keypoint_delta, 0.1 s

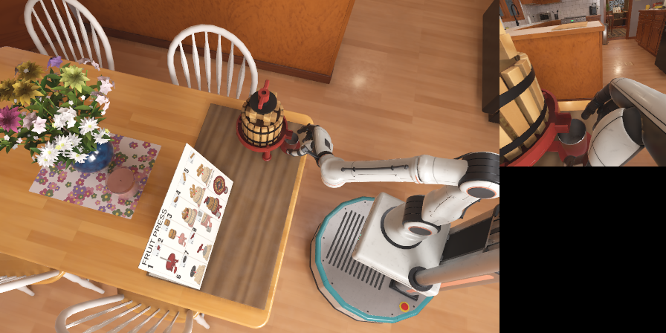R 182 1249 657, -56 76 33, 48 -3 88, 51, tips 21 16 177, 21 116 178, 9 62 105, -14 58 93, -31 56 82. Base. Camera 2086, 0 92 40, 100 0 0

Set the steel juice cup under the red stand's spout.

R518481477498499496503499504t500500500i500500500m500500500r500500501l500500502 B500500500
